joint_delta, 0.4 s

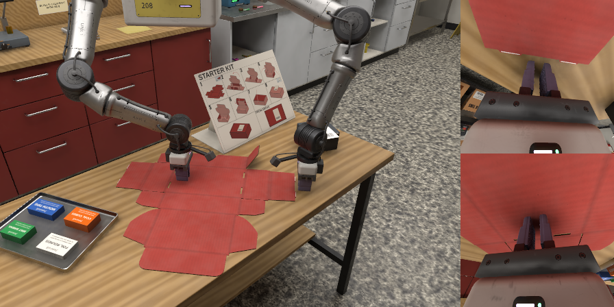R joints 48 4 -108 82 48 -68 4, 321 62 15, 0 0 -100, 100 -3 0, 13. L joints 58 62 -122 88 65 -32 -46, 335 457 12, 0 0 -100, -100 3 0, 14. Torso joints 530. Base. Camera 1319 316 740, -84 -8 -53, -10 100 0

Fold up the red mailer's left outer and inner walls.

R498499499495499504498501 L497494505520459489524499 T499
